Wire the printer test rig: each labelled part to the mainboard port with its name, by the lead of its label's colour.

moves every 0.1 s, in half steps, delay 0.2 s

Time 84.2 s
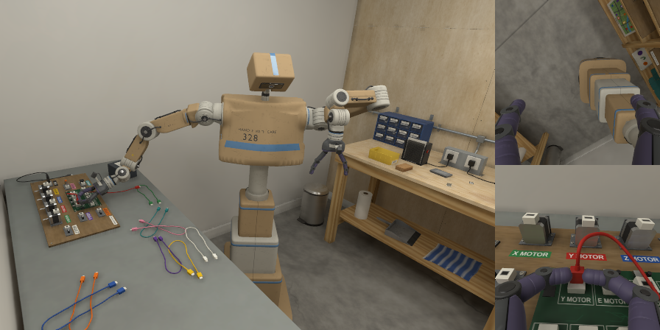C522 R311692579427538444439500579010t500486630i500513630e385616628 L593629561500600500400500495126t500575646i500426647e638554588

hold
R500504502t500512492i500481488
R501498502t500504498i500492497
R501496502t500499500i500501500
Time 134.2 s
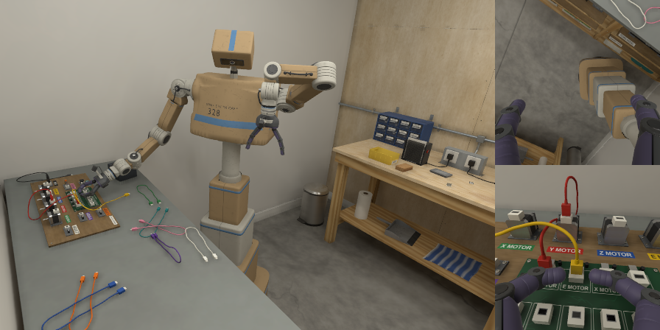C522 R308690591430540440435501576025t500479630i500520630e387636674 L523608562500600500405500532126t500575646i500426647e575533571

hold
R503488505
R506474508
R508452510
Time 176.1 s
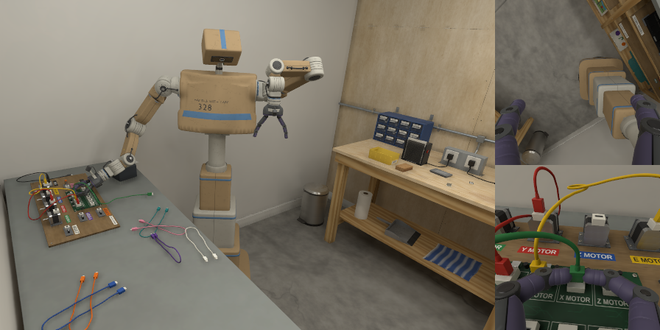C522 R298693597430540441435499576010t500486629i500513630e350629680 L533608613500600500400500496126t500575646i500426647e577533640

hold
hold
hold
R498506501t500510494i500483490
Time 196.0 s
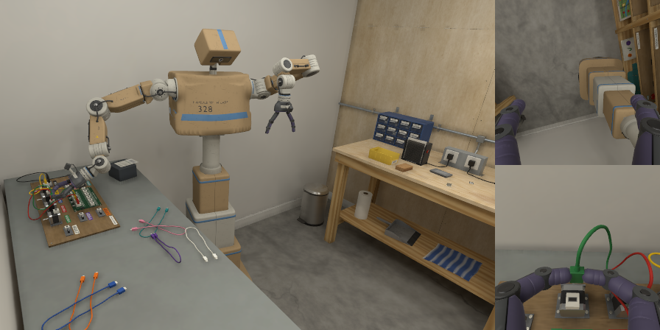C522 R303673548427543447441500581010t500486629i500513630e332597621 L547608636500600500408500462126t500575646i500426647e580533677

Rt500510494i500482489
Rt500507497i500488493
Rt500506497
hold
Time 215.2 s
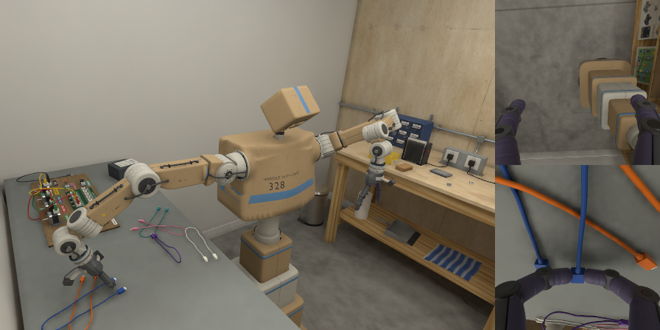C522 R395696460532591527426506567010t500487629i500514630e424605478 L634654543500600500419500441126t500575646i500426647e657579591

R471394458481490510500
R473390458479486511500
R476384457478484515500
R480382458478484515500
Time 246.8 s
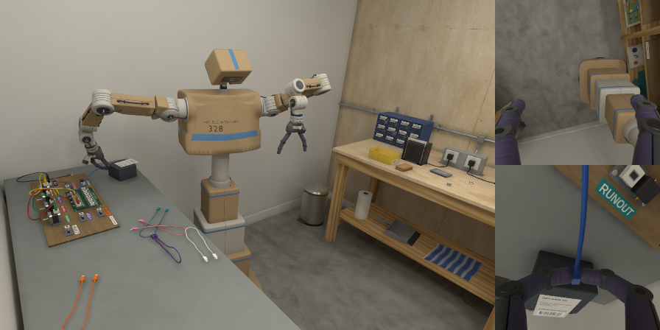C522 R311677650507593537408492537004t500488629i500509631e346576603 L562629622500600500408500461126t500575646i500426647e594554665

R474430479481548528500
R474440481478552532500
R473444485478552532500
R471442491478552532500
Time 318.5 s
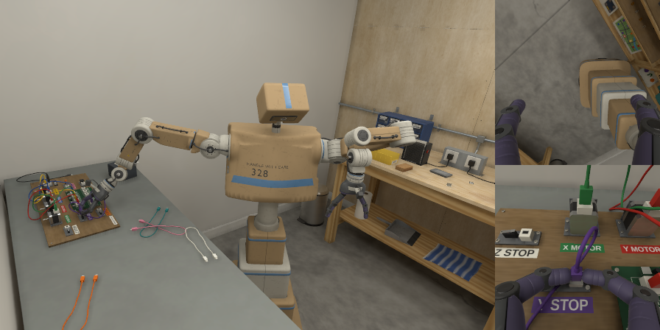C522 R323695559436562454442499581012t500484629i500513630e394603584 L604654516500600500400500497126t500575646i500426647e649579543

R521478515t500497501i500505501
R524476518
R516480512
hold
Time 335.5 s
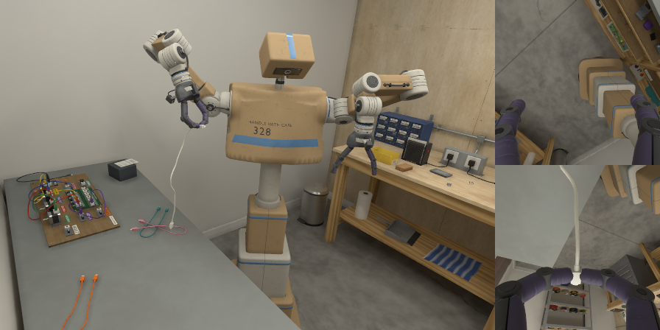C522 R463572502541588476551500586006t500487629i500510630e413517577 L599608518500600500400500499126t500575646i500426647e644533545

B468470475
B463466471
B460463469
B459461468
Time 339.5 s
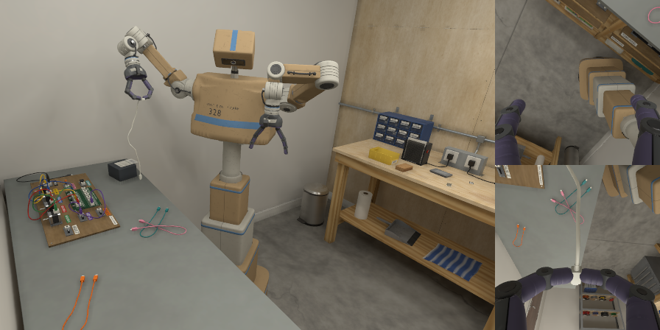C522 R392572590532588465575500566006t500487630i500510630e368517675 L527608563500600500404500529126t500575646i500426647e579533575

hold
hold
hold
hold
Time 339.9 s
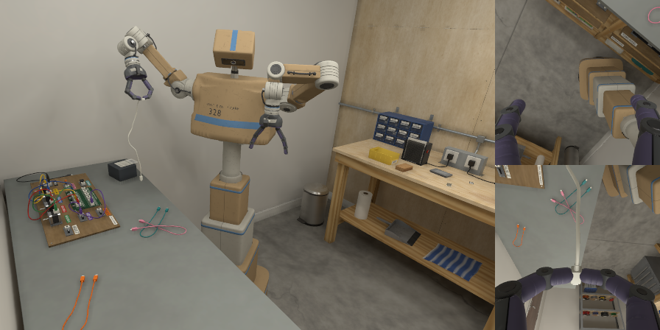C522 R392572590532588464575500566006t500487630i500510630e368517675 L527608563500600500404500529126t500575646i500426647e579533575

hold
hold
hold
hold
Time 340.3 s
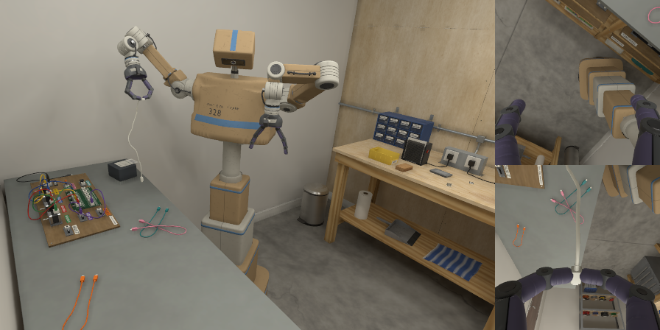C522 R392572590532588465575500566006t500487630i500510630e368517675 L527608563500600500404500529126t500575646i500426647e579533575

hold
hold
hold
hold
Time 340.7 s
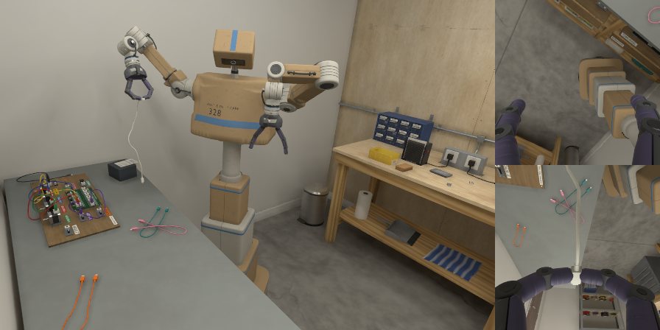C522 R392572590532588464575500566006t500487630i500510630e368517675 L527608563500600500404500529126t500575646i500426647e579533575

R493502504501504496500
R482510508502508490500
R462524511507516481500
R443536515511524474500
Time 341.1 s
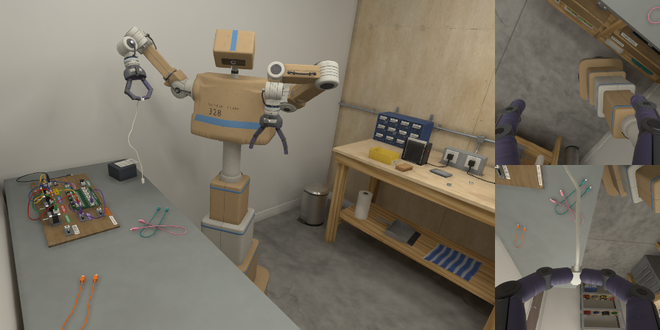C522 R390573590534587464577497564006t500487630i500510630e367518676 L527608563500600500404500529126t500575646i500426647e579533575

R427550519513530466500
R420560523516534461500
R416570533516536459500
R417576537516536461500
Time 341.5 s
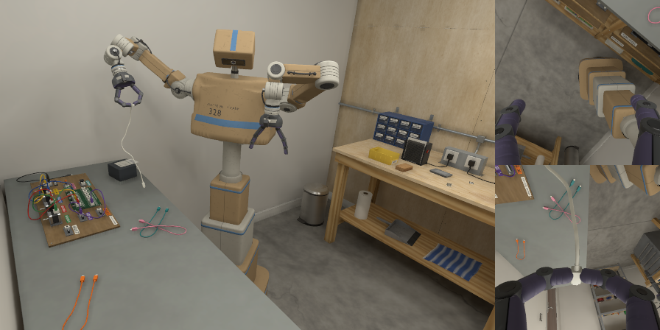C522 R376583593547581464584472546006t500487630i500510630e358529678 L527608563500600500404500529126t500575646i500426647e579533575

R422580538515534463500
R430586534513532464500
R443592523508534467500
R454602511505534470500
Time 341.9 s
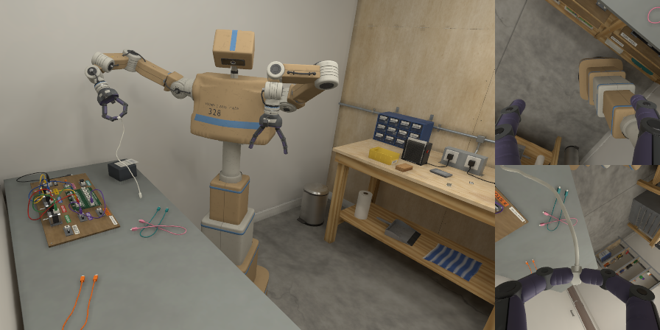C522 R359600600559569459580444521006t500487630i500510630e350544681 L527608563500600500404500529126t500575646i500426647e579533575

R468606504503536470500
R481606501503536470500
R501584502509536465500
R522556503512532460500
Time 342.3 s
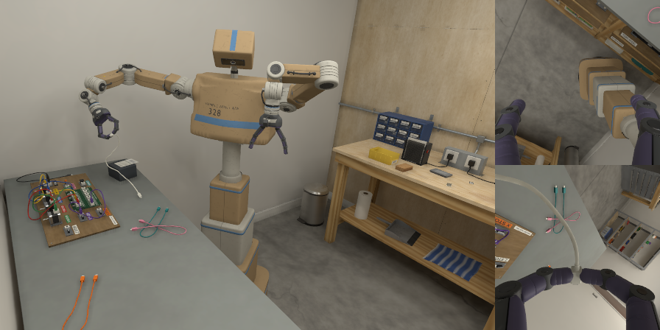C522 R351622601562556446567426500006t500487630i500510630e346563684 L527608563500600500404500529126t500575646i500426647e579533575

R540524504516528450500
R549502502520524443500
R543494500522526444500
R532500498524528446500
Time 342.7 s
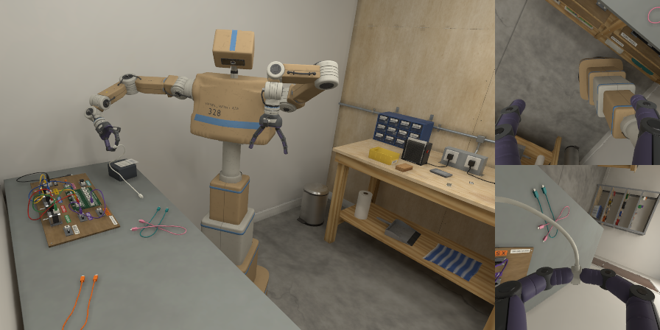C522 R357630601567541438536409479006t500487630i500510630e347573688 L527608563500600500404500529126t500575646i500426647e579533575

R508510492524534452500
R489520485527540457500
R476530482529546460500
R472534481529548460500
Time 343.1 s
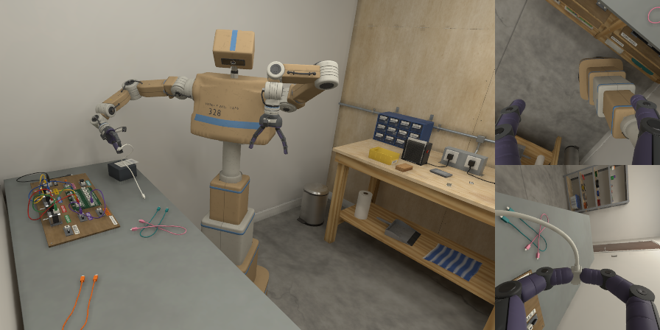C522 R359632598564529429496409458006t500487630i500510630e349582693 L527608563500600500404500529126t500575646i500426647e579533575

R471536483527546457500
R473538485527546457500
R471538485523546458500
R469538484518548461500
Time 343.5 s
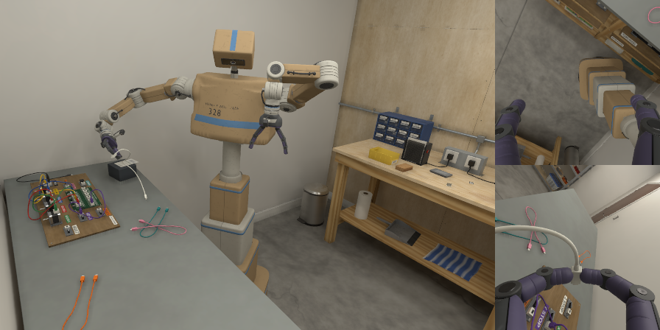C522 R352641594547528416454427450006t500487630i500510630e353594696 L527608563500600500404500529126t500575646i500426647e579533575

R465542483513550464500
R465542485510550467500
R464542489507548471500
R463542491505550470500
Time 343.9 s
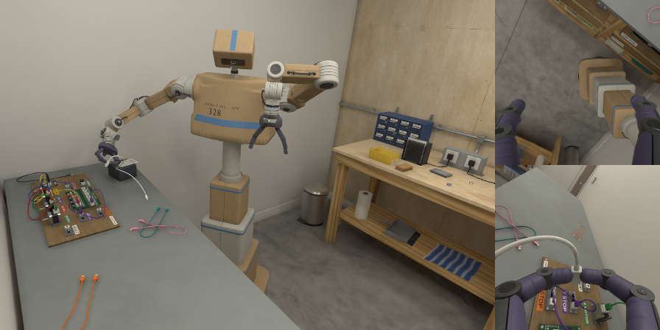C522 R344650590524528407422448465006t500487630i500510630e360606698 L527608563500600500404500529126t500575646i500426647e579533575

R463540493502550474500
R463536493499550477500t500517489i500475481
R462530495499550481500
R464528495496550484500
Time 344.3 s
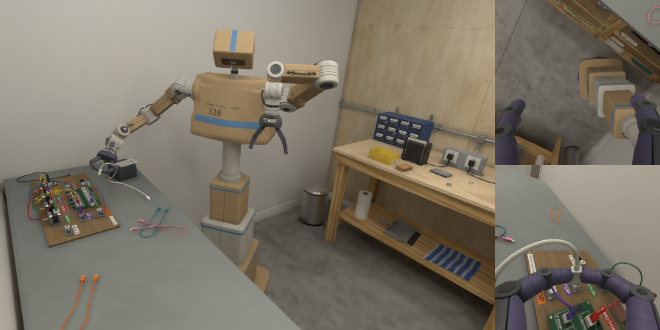C522 R335659588496528404406466494006t500487630i500510630e370619698 L527608563500600500404500529126t500575646i500426647e579533575

R466528498496552484500e556550483
R469526501493550486500
R470524503491550487500
R472520503488548491500
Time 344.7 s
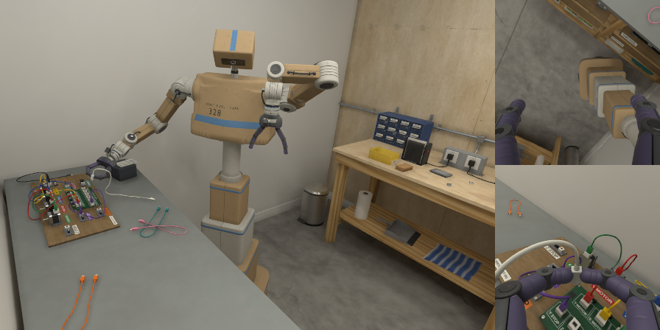C522 R326666587466527410407479529006t500487630i500510631e381629695 L527608563500600500404500529126t500575646i500426647e579533575

R478520505485548492500
R484524508487548493500
R491530510489546493500
R498540510492540492500
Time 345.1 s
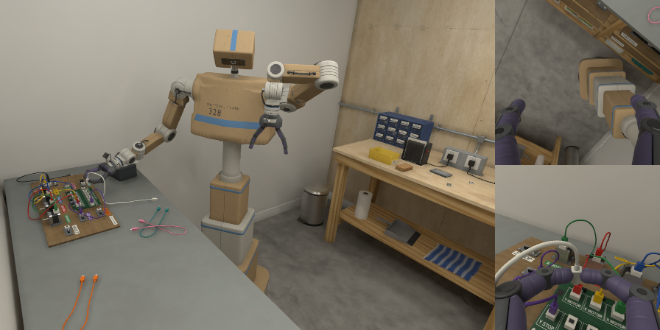C522 R320671588439523424421490560006t500487630i500510631e395638686 L527608563500600500404500529126t500575646i500426647e579533575

R502550507495528495500
R503554505499518498500
R503546505
R501530504
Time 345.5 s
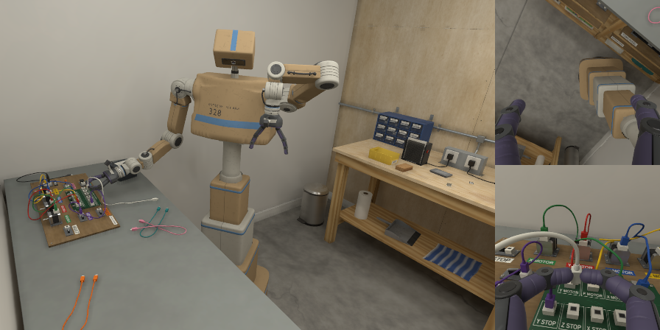C522 R320681590425523438435495576006t500487630i500510631e404642674 L527608563500600500404500529126t500575646i500426647e579533575

R500514502
hold
R500500500500500498500
hold
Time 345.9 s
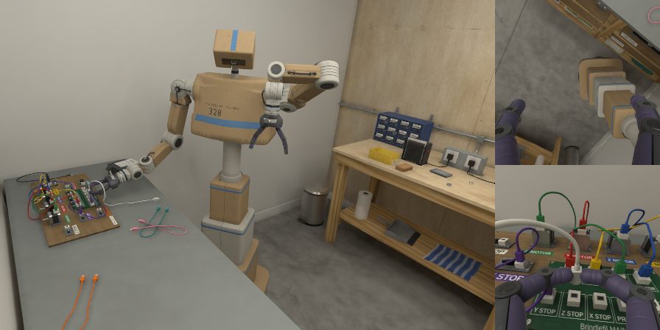C522 R320685590425523439436495577006t500487630i500510631e404642672 L527608563500600500404500529126t500575646i500426647e579533575

hold
hold
hold
hold
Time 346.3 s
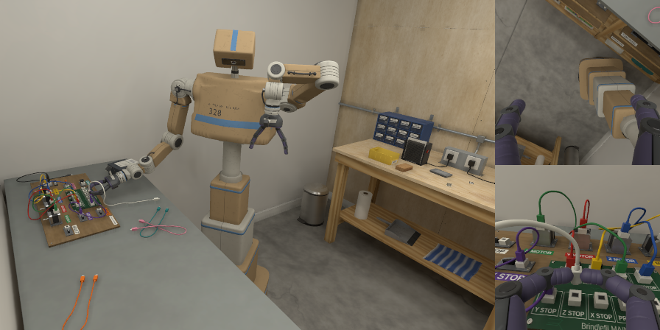C522 R320686590425524438436496577006t500487630i500510631e404642672 L527608563500600500404500529126t500575646i500426647e579533575

hold
hold
hold
R500498502
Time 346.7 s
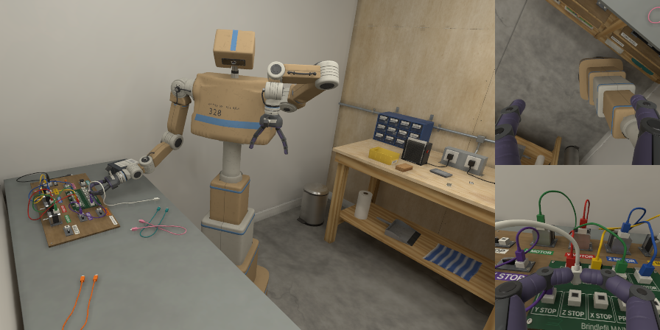C522 R320686590425524438436496577006t500487630i500510631e404642672 L527608563500600500404500529126t500575646i500426647e579533575

hold
hold
R500506502500502498500
R500514502501504496500
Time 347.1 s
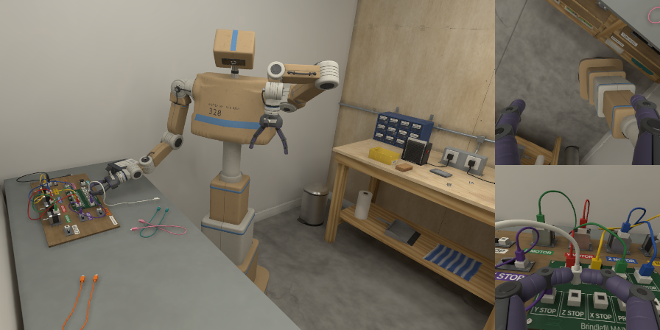C522 R320686590425524438436496577006t500487630i500510631e404642672 L527608563500600500404500529126t500575646i500426647e579533575

R500518502501504496500
R500516500501504496500
R500514500
R500510502
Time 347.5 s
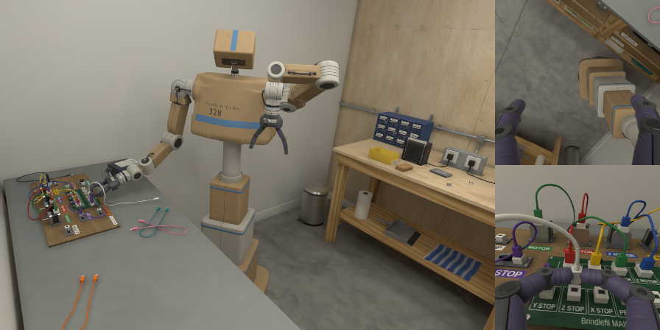C522 R320689590424526440438497578006t500487630i500510631e404642670 L527608563500600500404500529126t500575646i500426647e579533575

R500506502
hold
R498504500
hold
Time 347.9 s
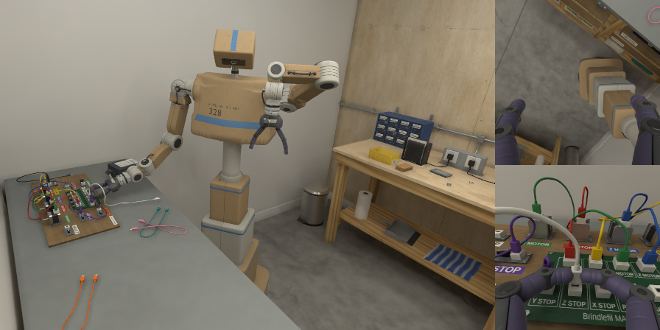C522 R320691590424527441438498578006t500487630i500510631e404641669 L527608563500600500404500529126t500575646i500426647e579533575

R500504502500500498500
R498506501
R498508501503500497500
R498510501505500495500
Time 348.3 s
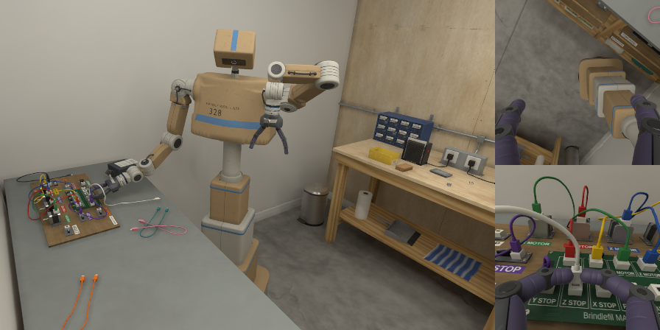C522 R320691590424527440438498578006t500487630i500510631e403641668 L527608563500600500404500529126t500575646i500426647e579533575

R498512500505502495500
R498512500505502495500
R498512501503500495500
R498510501503500497500
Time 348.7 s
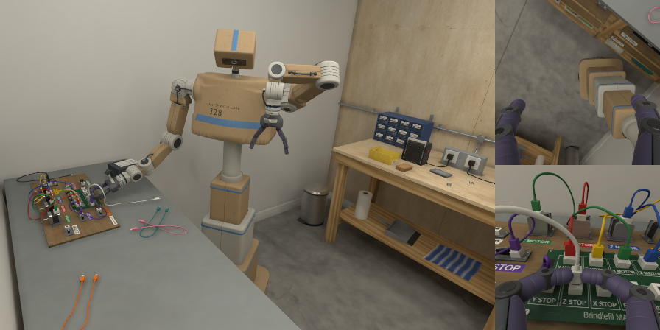C522 R320692590425531441438498578006t500488630i500510631e403641668 L528608563500600500404500529126t500575646i500426647e578533575

hold
hold
R498512501503500497500
R498514501505500495500
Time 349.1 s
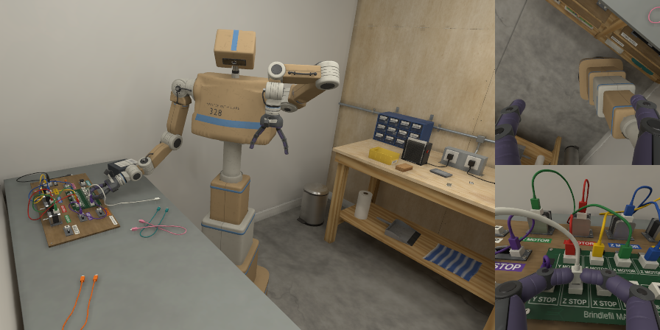C522 R320692590426532441438498578006t500488630i500510631e403641669 L528608563500600500404500529126t500575646i500426647e578533575

R498516501506502493500
R498518501508502494500
R496518499
R496518499505500495500
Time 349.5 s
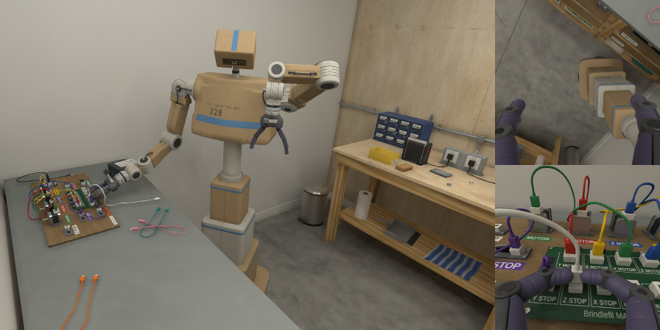C522 R320692590427536442438499578006t500488629i500510631e402641669 L528608563500600500404500529126t500575646i500426647e578533575

R496518499
R496520499505502495500
hold
hold
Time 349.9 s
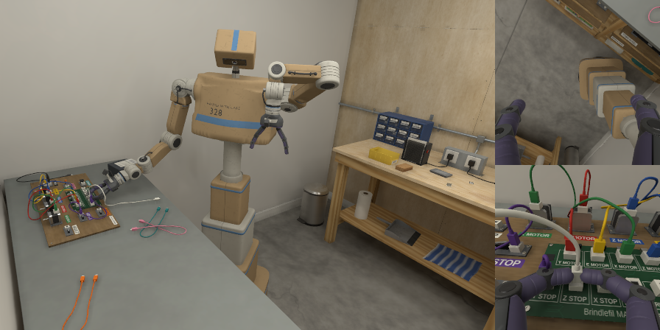C522 R320693590428538442437499578006t500488629i500511631e402641669 L528608564500600500404500529126t500575646i500426647e578533575

hold
R498508500t500516490i500475482
R500500500t500508495i500486490
Rt500497500i500501497e498500501
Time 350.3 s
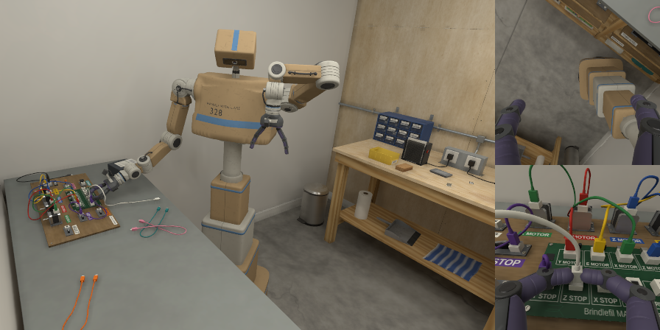C522 R320693590428539443437499578006t500488630i500511631e402641669 L528608564500600500404500529126t500575646i500426647e578533575

R500498500t500491501i500510500
R505496505t500490501i500511500
R510492509t500490502i500510501
R517484513t500493501i500504500
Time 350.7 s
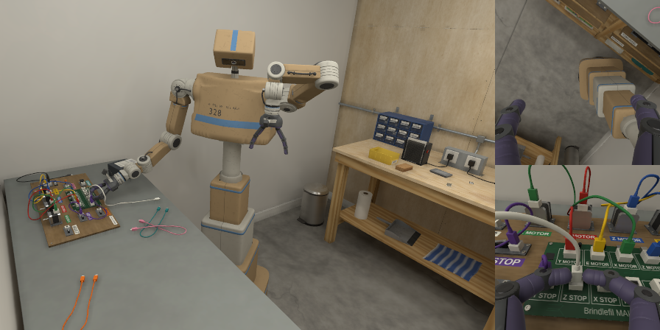C522 R320693590428540443438498578019t500482629i500517630e402641671 L527608563500600500404500529126t500575646i500426647e579533575

R520476517i500500501
R515482514t500499500i500499500
R506490508t500503500
hold
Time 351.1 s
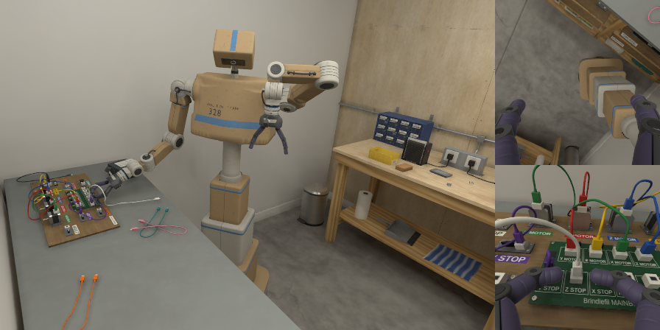C522 R324690593428540444438498578029t500475630i500521631e405642675 L527608563500600500404500529126t500575646i500426647e579533575

hold
R501490502
R505476505
R506454510
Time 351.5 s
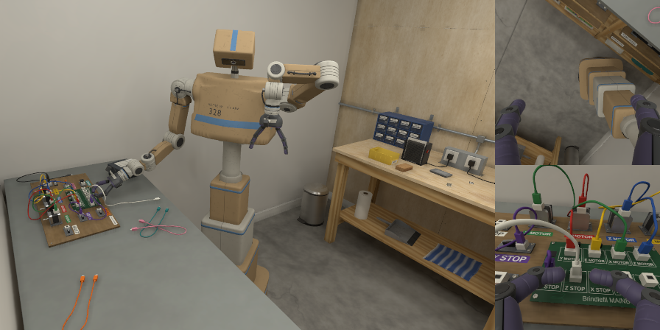C522 R324689593428540444438498578026t500478630i500521630e406642676 L527608563500600500404500529126t500575646i500426647e579533575

R506434510
R504418507
R503416505
R501432504
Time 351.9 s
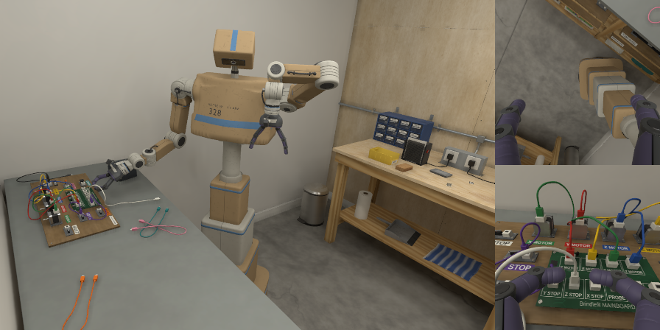C522 R325677594428540444438498578026t500478630i500521630e407642681 L527608563500600500404500529126t500575646i500426647e579533575

R501454502
R501476502
hold
hold
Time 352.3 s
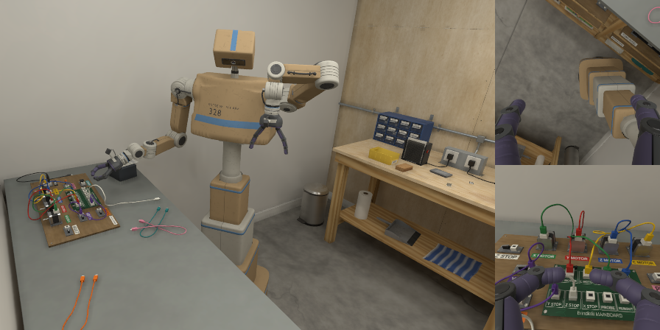C522 R325667595428540444438498578026t500478630i500521630e407642682 L527608563500600500404500529126t500575646i500426647e579533575

hold
R501498502500498500500 B499499502
B497497509
B493494520
B489490531
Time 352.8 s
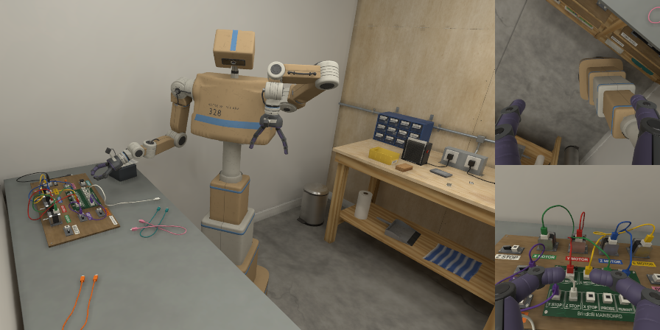C522 R325667594429540443437498577026t500478630i500521630e407642683 L528608564500600500404500528126t500575646i500426647e579533576

B486487540
B483484549
B481481557
B478478565
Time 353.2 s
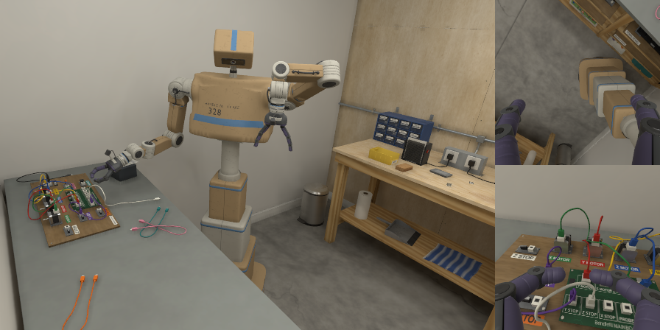C522 R330667583436540435428498570026t500478630i500521630e401641681 L535608576500600500401500517126t500575646i500426647e584533594

B476476573
B475475577
B474473581
B473472583
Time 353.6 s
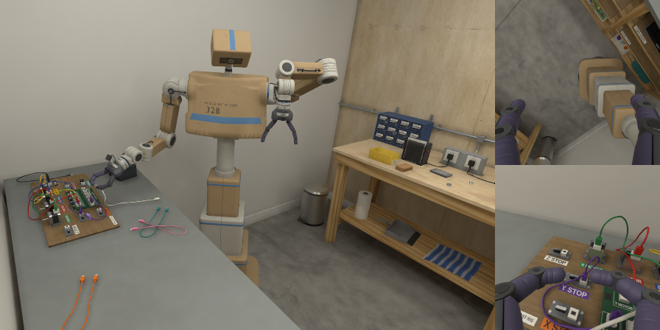C522 R342667564450540423416498554026t500478630i500521630e391642674 L543608599500600500400500497126t500575646i500426647e588533627

B472472583
B473473581
B473473580
R500498500 B474474578
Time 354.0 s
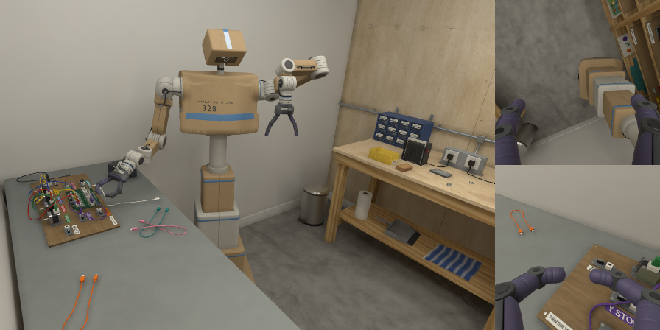C522 R359667546470540414405498532026t500478630i500521630e381642665 L547608629500600500404500473126t500575646i500426647e584533666

B476476571
B478478566
B481481559
B483484551
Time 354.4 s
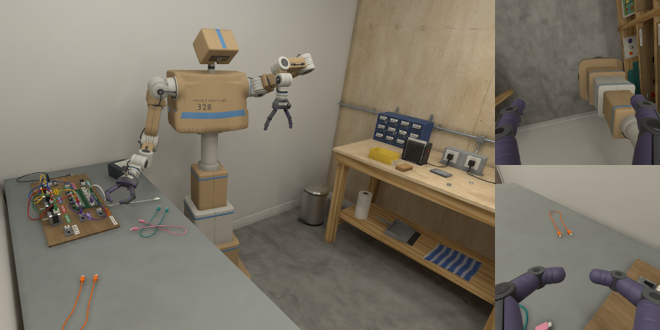C522 R378667534489540409401498511026t500478630i500521630e375642654 L544608654500600500412500453126t500575646i500426647e573533699

B486487540
B489490531
B493493520
B497497510
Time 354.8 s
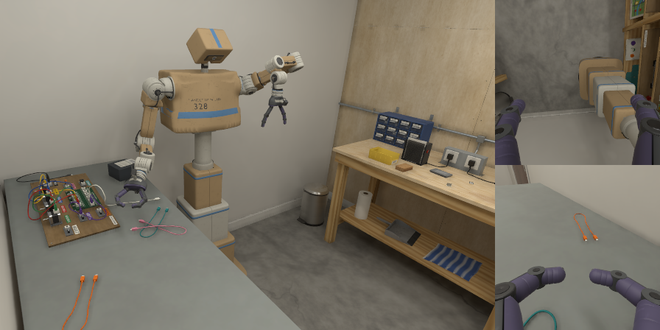C522 R391667529500540408400498499026t500478630i500521630e372642648 L540608669500600500418500442126t500575646i500426647e563533716

hold
hold
hold
hold
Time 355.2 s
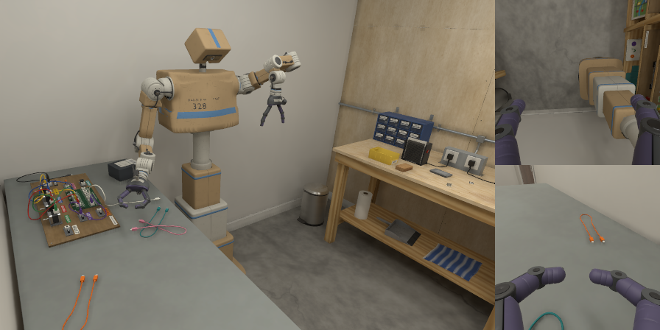C522 R393667528502540409400498497026t500478630i500521630e372642647 L540608670500600500419500441126t500575646i500426647e561533719

hold
hold
hold
hold
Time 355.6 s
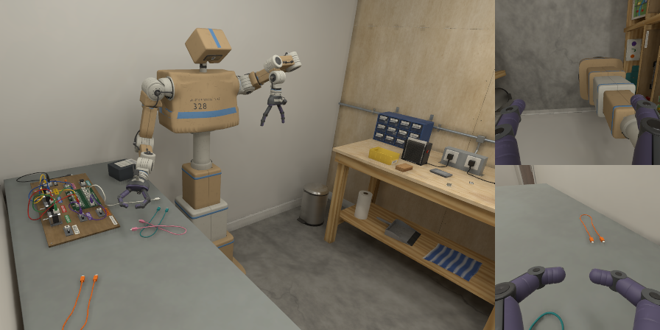C522 R393667528502540408400498497026t500478630i500521630e372642647 L539608671500600500419500441126t500575646i500426647e561533719

hold
hold
R500498506500494506500
R504500509502486517500
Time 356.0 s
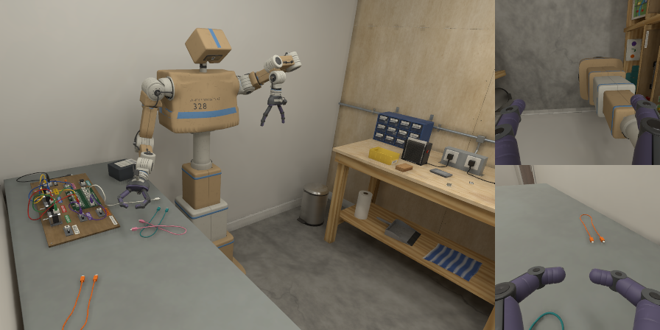C522 R393667528502540408400498497026t500478630i500521630e372642647 L540608671500600500419500441126t500575646i500426647e561533719

R506502516505474530500
R509504521506464541500
R510506525504458548500
R512508528503454554500
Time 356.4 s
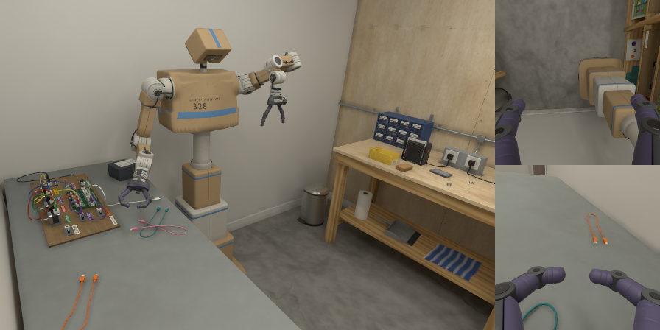C522 R395668531509544411404479480026t500478630i500521630e365640647 L540608671500600500419500441126t500575646i500426647e561533719

R511508530503452554500
R509508529503450554500
R509512529503450554500
R509514531501450554500e444460470
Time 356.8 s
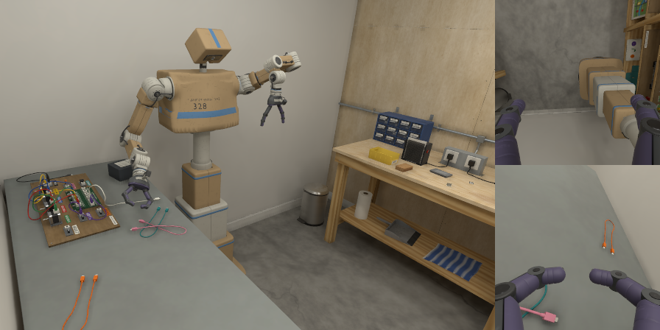C522 R397671537520551416431446451026t500478630i500521630e352634645 L540608671500600500419500441126t500575646i500426647e561533719

R509514531499448553500
R507510531497448553500
R507510531496448550500
R507510531495446552500
